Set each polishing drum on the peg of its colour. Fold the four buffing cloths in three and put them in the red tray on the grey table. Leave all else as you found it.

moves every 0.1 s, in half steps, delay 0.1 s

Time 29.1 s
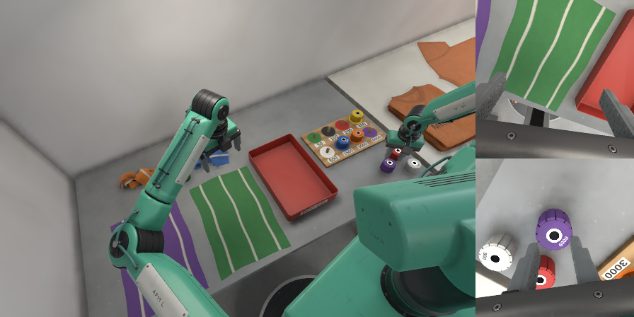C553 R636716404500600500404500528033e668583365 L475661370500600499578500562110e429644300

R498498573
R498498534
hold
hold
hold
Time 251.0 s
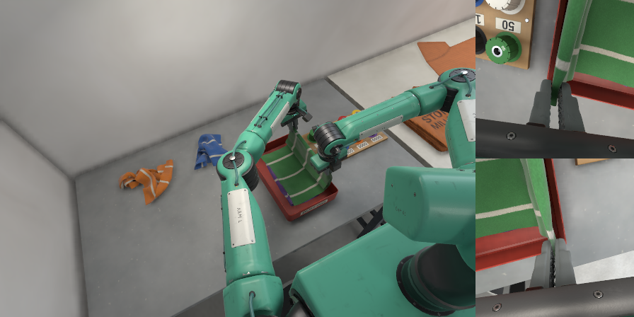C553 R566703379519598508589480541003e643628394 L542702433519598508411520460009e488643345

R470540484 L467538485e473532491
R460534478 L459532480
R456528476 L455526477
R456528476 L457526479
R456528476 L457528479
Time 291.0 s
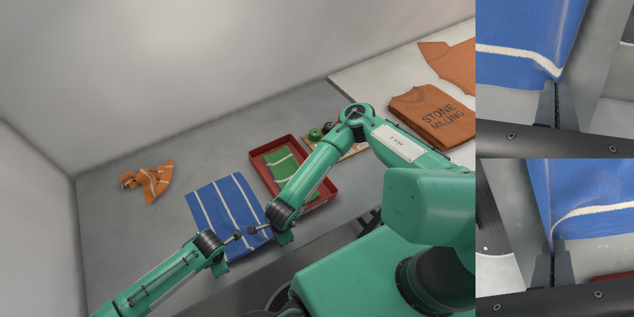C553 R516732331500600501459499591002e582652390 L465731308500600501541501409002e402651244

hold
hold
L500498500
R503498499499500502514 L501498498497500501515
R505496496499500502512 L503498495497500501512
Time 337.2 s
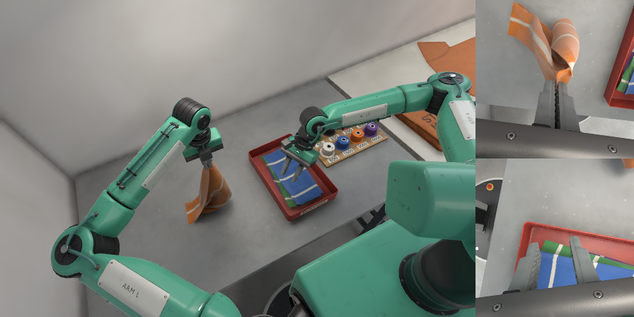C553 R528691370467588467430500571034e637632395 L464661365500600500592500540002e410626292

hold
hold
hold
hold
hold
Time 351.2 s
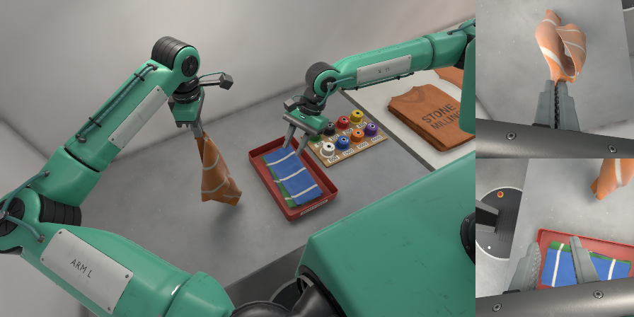C553 R528653370467588467430500571034e637595395 L465624365500600500491500400002e411590292

hold
hold
hold
hold
hold
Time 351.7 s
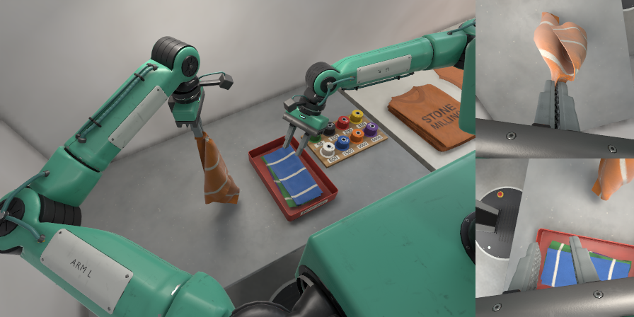C553 R528653370467588467430500571034e637595395 L465624365500600500491500400002e411590292

hold
hold
hold
hold
hold
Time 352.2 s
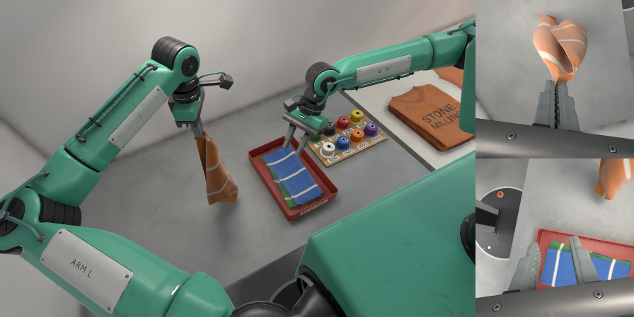C553 R528653370467588467430500571034e637595395 L465624365500600500491500400002e411590292

hold
hold
hold
hold
hold
hold
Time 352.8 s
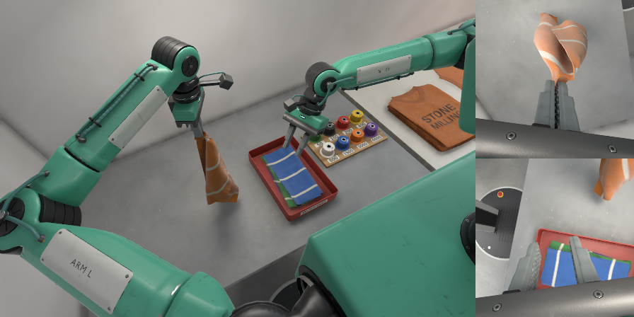C553 R528653370467588467430500571034e637595395 L465624365500600500491500400002e411590292

hold
hold
hold
hold
hold
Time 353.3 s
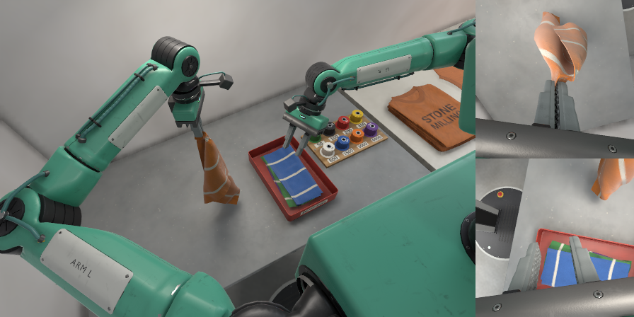C553 R528653370467588467430500571034e637595395 L465624365500600500491500400002e411590292

hold
hold
hold
hold
hold
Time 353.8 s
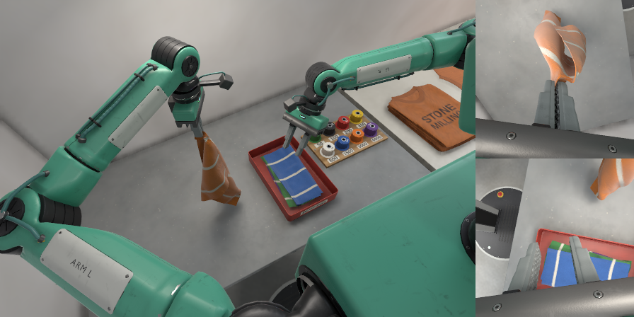C553 R528653370467588467430500571034e637595395 L465624365500600500491500400002e411590292

hold
hold
R496502495498502503500 L502498497500510500500
R491506492497504505500 L502498497500522500500
R487508490496508507500 L501498498500532500500e501494503
R482508487494510510500 L501498498500540500500
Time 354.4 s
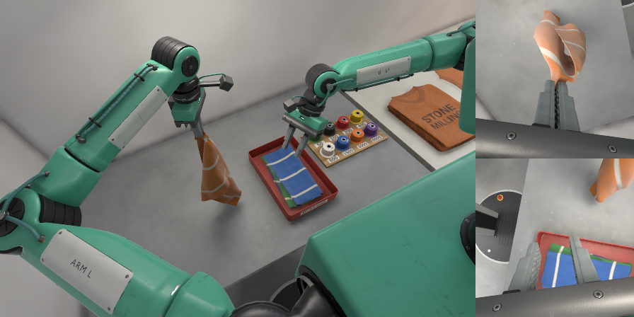C553 R527654369464587466431500572034e637596395 L465624365500600500483500401002e411590292

R482510487493510512500 L501498498502548501500
R482510487493510512500 L502498497502552501500
R482512487494510510500 L502498497500552500500
R479512488494510510500 L501498498500550500500
R479510488494510510500e497518498 L501498498500552500500e500480500
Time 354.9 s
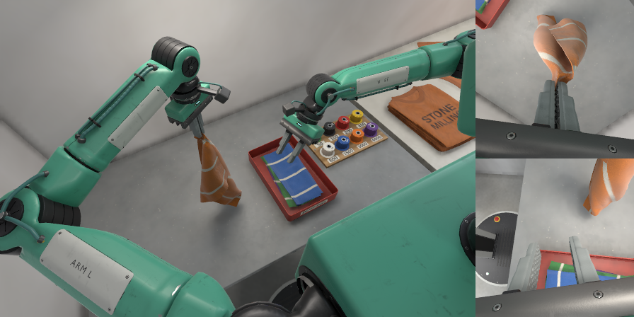C553 R521657367453581465438498579034e638601395 L465624365500600500442500418002e410590292

R481510489494510510500 L501498498500552500500e498474496
R482510487493510512500 L502498497500552500500
R482512487493510512500 L502500497500552500500
R481510489494510510500 L501498498502552501500
R481508489494510510500 L501498498502552501500
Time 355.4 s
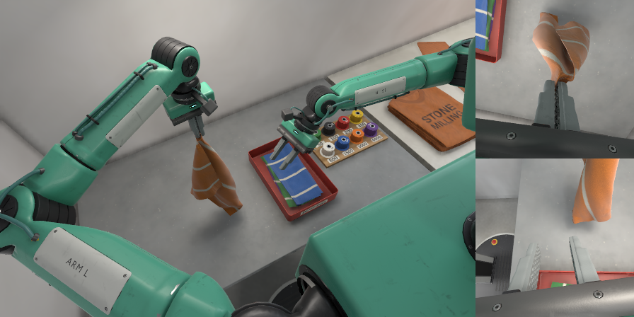C553 R516660364442574465446498584034e638607393 L465624365500600500411500455002e410587291

R481510489494512510500 L502498497499552502500e502494504
R481510489494512510500 L502498497499550502500
R481510489494510510500 L501496498500550500500
R478508489493510512500 L501496498500552500500
R477510491493510512500 L501498498500550500500
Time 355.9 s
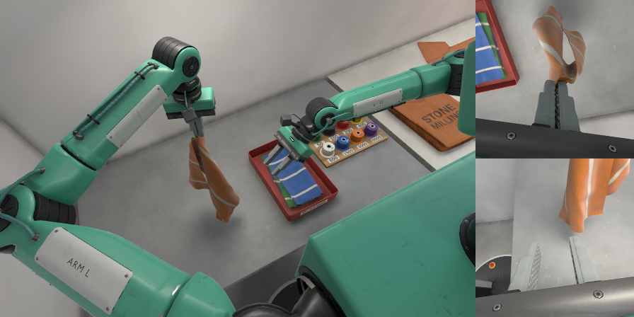C553 R510664361432566467455498589034e638613392 L465624365500600500400500502002e410587291

R477510491495510511500 L502500497500544500500
R477508491495512511500 L502500497500534500500
R478508489495512511500e490522494 L502498497500526500500
R477508491495510511500e490524494 L501496498500514500500
R475508492495510511500e488528493 L501500498
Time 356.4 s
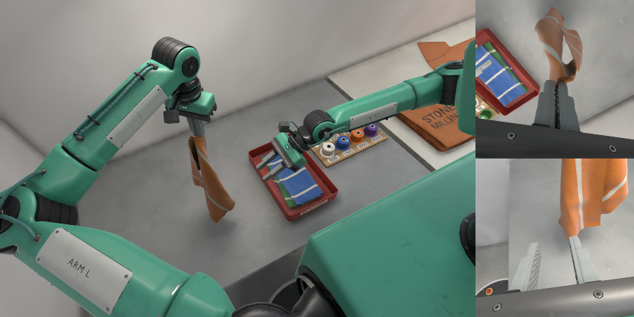C553 R504666360423557471464499593034e636620391 L465624365500600500408500538002e410588292

R475508492495510511500e487536490 L501510498
R474508493495512511500e489542487 L501522498
R474508493497512512500 L502534497
R474506493497510512500 L502538497
R480504495497508510500 L502536497
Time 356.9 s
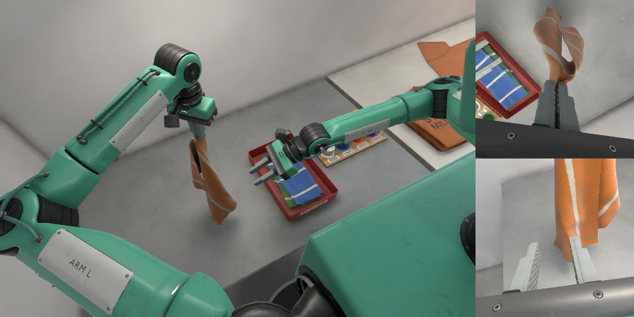C553 R497669358415547477474500596034e633630387 L465628365500600500408500540002e410590291

R486504496499506506500 L501528498
R495502497500504504500 L501516498
hold
hold
hold
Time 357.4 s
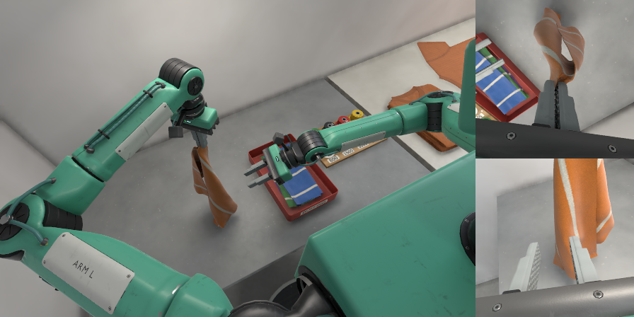C553 R493671358411542480478500598034e632638384 L464635365500600500408500540002e410593290

hold
hold
hold
hold
hold
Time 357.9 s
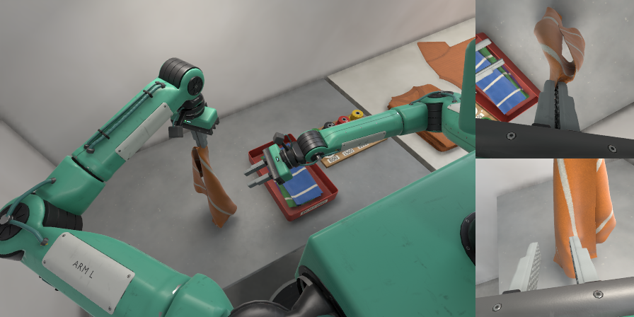C553 R493671358411542480478500598034e632638384 L464635365500600500408500540002e410593290

hold
hold
hold
hold
L503498499500492500500
L503498499500480500500
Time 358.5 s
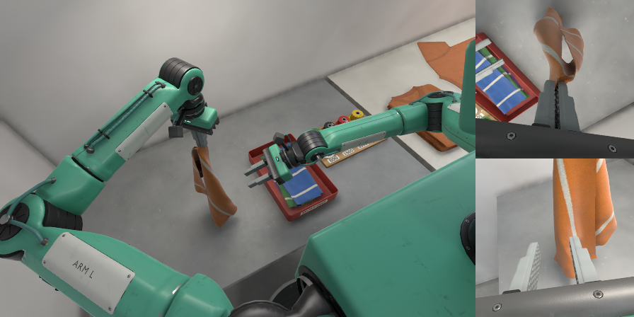C553 R493671358411542480478500598034e632638384 L464635365500600500408500539002e410593290

L502498497500468500500
L502498497500460500500e502496504
L501498498500454500500
L501498498500452500500
L502500497500452500500
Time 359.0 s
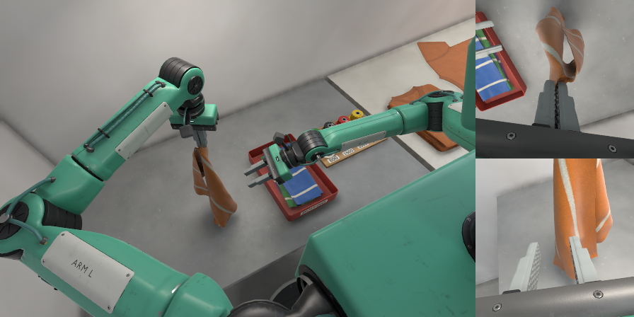C553 R493670358411542480478500598034e632637383 L465635365500600500400500509002e410593291

L501498498502456501500
L501498498502466501500
L504496498500474500500
hold
L501498498500496500500
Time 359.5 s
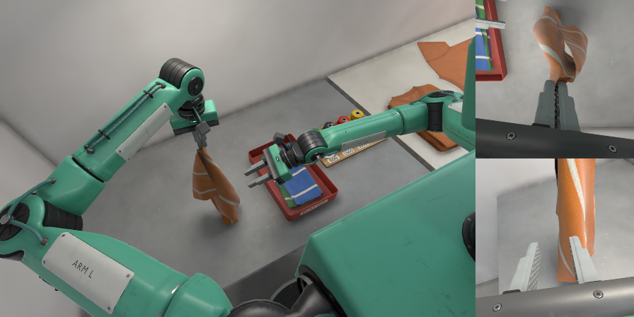C553 R493671358411542480478500598034e632637383 L465635365500600500404500474002e410593291

hold
hold
hold
hold
hold
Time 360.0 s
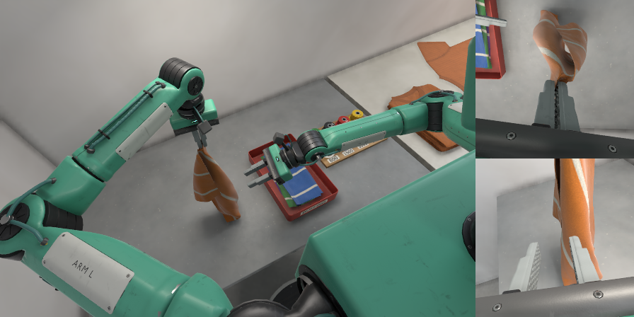C553 R493671358411542480478500598034e632637383 L464635365500600500404500472002e410593290

hold
hold
hold
hold
hold
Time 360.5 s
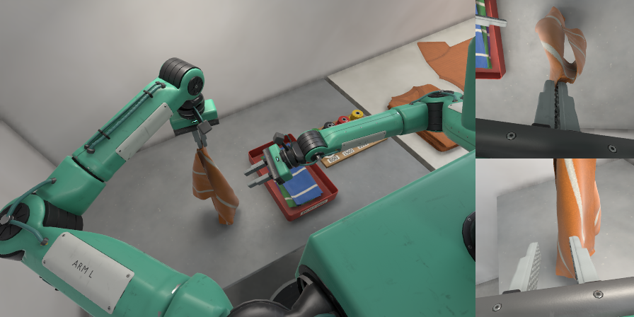C553 R493671358411542480478500598034e632637383 L464635365500600500404500472002e410593290

hold
hold
hold
hold
hold
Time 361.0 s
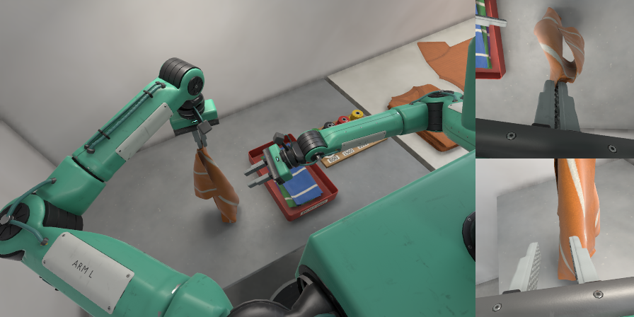C553 R493671358411542480478500598034e632637383 L464635365500600500404500472002e410593290

hold
hold
hold
hold
hold
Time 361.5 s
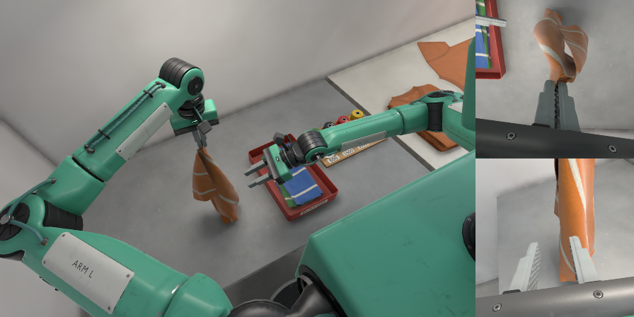C553 R493671358411542480478500598034e632637383 L464635365500600500404500472002e410593290

hold
hold
hold
hold
hold
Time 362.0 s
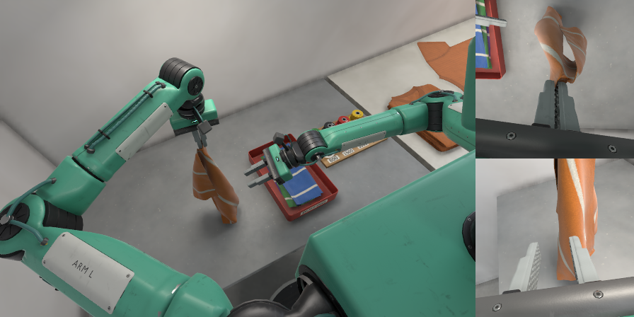C553 R493671358411542480478500598034e632637383 L464635365500600500404500472002e410593290

hold
hold
hold
hold
hold
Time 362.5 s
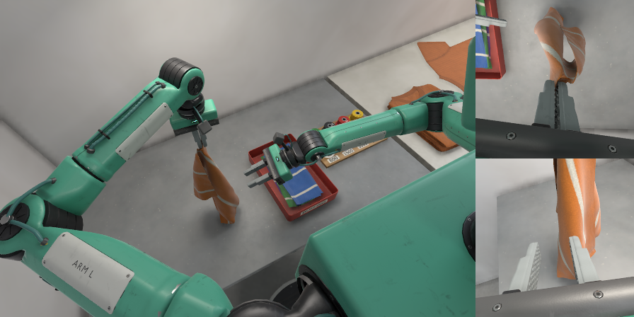C553 R493671358411542480478500598034e632637383 L464635365500600500404500472002e410593290

hold
hold
hold
hold
hold
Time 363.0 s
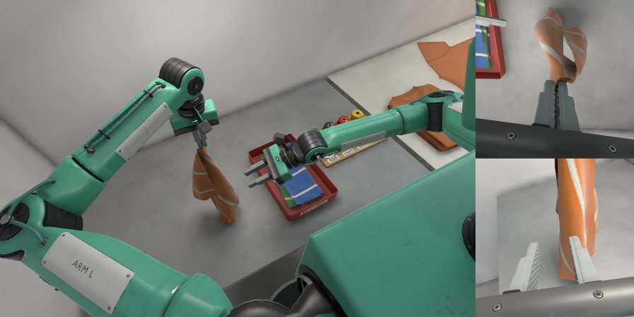C553 R493671358411542480478500598034e632637383 L464635365500600500404500472002e410593290

hold
hold
hold
hold
hold
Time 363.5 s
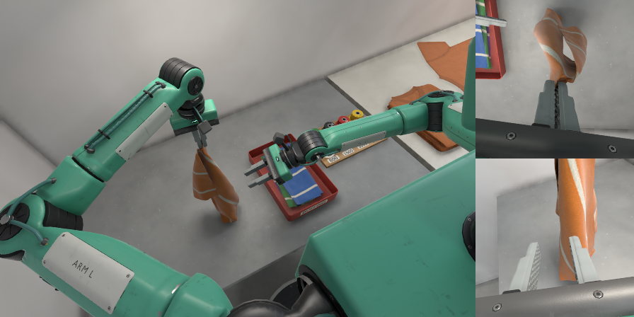C553 R493671358411542480478500598034e632637383 L464635365500600500404500472002e410593290

hold
hold
R494506491501500498500
R488516486
R481526477500498496500
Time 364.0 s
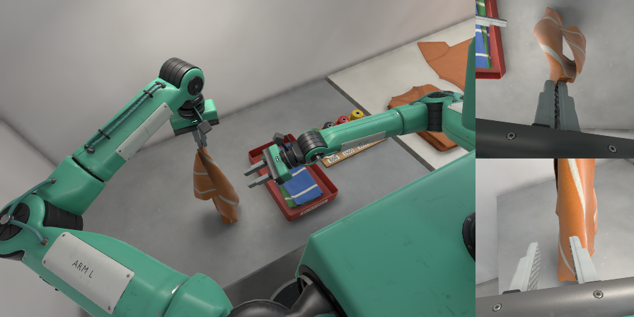C553 R493671357412542480478500598034e632638383 L464635365500600500404500472002e410593290

R476532474
R474534473502498497500
R475536471501498494500
R475536471 L504498498
R475536471502498497500e463522492
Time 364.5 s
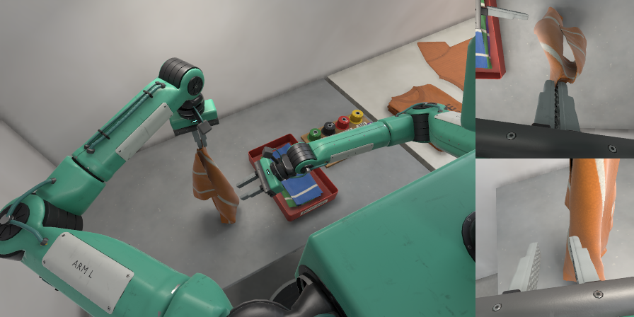C553 R486680351414546479476500597034e624645380 L464635365500600500404500472002e410593290

R476534474502498497500 Le501494503
R473534474500498496500
R470534477500500496500
R466530482
R462526489
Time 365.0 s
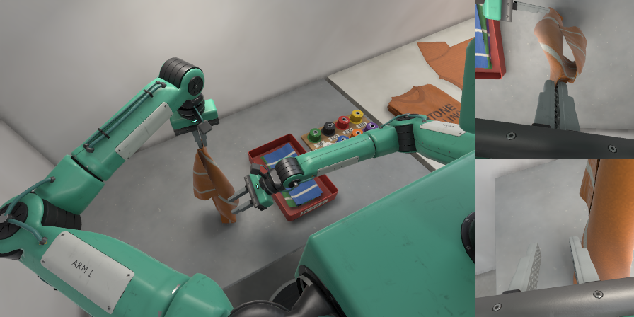C553 R478690344416550478475500597034e614652376 L465635365500600500404500472002e410592291

R461524495
R465518511
R469510528
R476504539e463452534
R481500542e466444538
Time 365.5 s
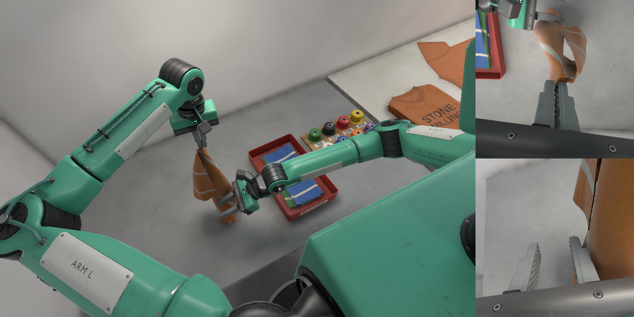C553 R468697346416550478475500597034e603652375 L464635365500600500404500472002e410592290

R489498538e473456528
R494498525e481468519
R498496511e487480511
Re491490506
hold
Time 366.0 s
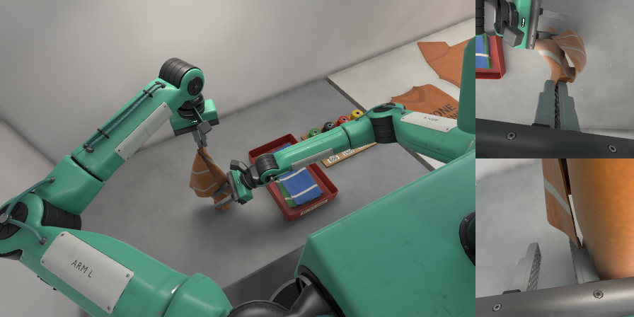C553 R464697355416550479475500597034e598643381 L464635365500600500404500472002e410592290

hold
hold
hold
hold
hold
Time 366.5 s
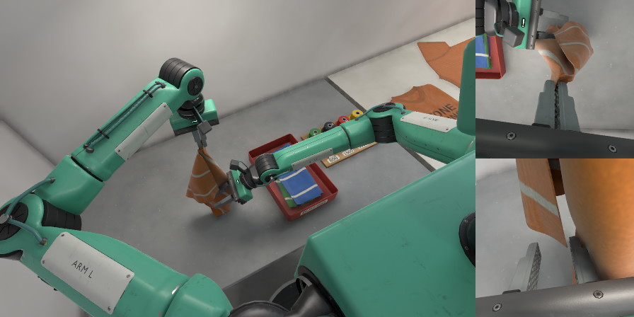C553 R464697355416550479475500597034e598643381 L464635365500600500404500472002e410593290

hold
hold
hold
hold
hold
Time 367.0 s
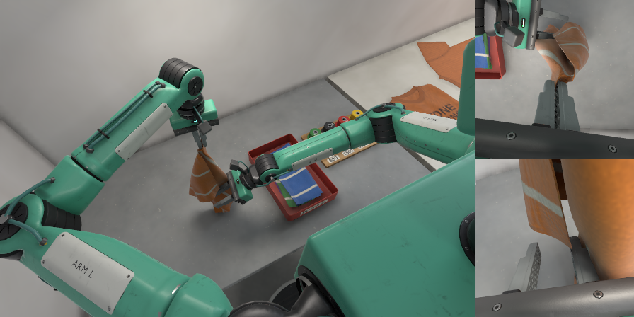C553 R464697355416550479475500597034e598643381 L464635365500600500404500472002e410593290

hold
hold
hold
hold
hold
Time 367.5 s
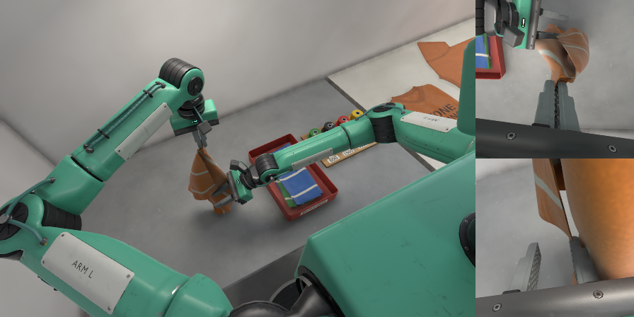C553 R464697355416550479475500597034e598643381 L464635365500600500404500472002e410593290

hold
hold
hold
hold
hold
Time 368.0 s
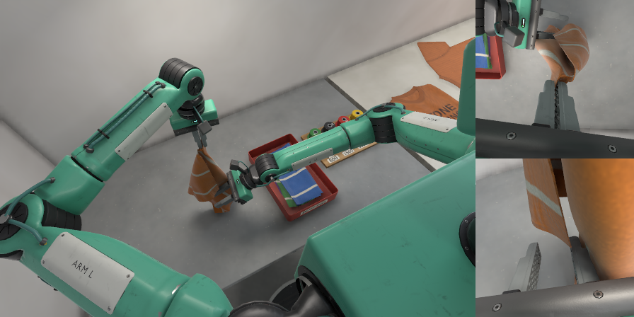C553 R464697355416550479475500597034e598643381 L464635365500600500404500472002e410593290

hold
hold
hold
hold
hold
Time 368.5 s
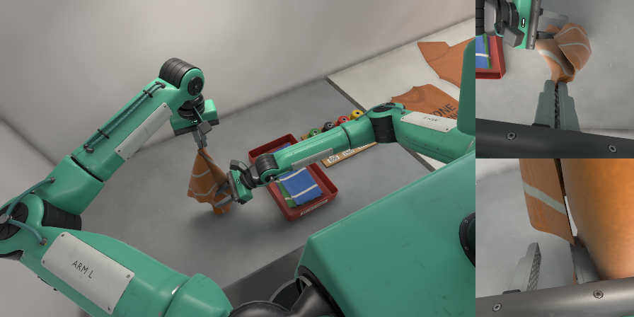C553 R464697355416550479475500597034e598643381 L464635365500600500404500472002e410593290

hold
hold
hold
hold
hold
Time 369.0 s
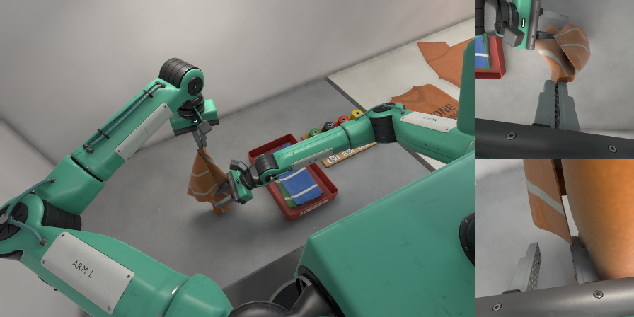C553 R464697355416550479475500597034e598643381 L464635365500600500404500472002e410593290

hold
hold
hold
hold
hold
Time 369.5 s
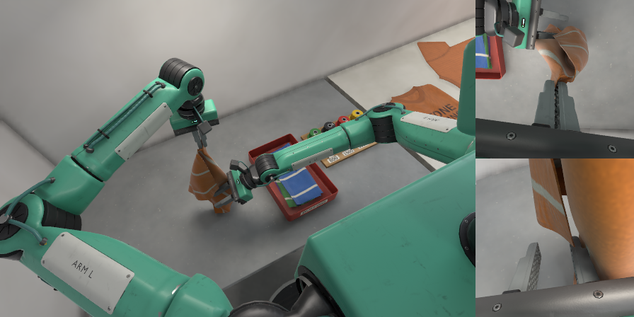C553 R464697355416550479475500597034e598643381 L464635365500600500404500472002e410593290

hold
hold
hold
hold
hold
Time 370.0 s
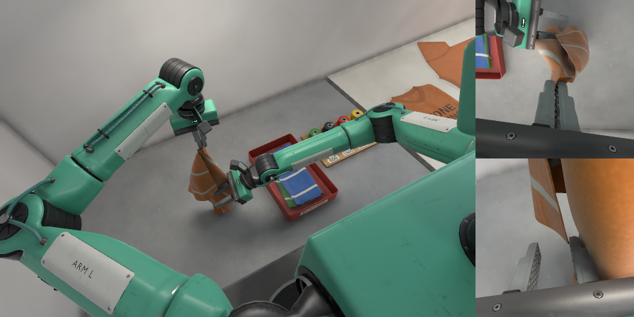C553 R464697355416550479475500597034e598643381 L464635365500600500404500472002e410593290

hold
hold
hold
hold
hold
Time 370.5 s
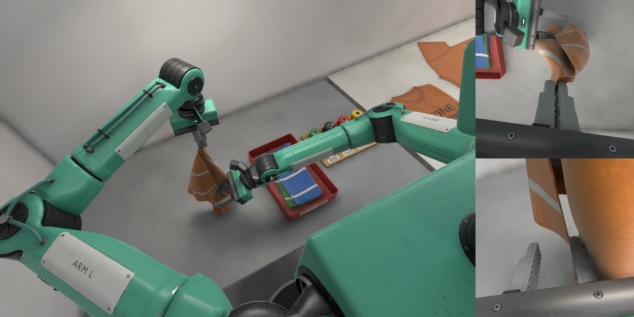C553 R464697355416550479475500597034e598643381 L464635365500600500404500472002e410593290

hold
hold
hold
hold
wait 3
R501498503500498500508
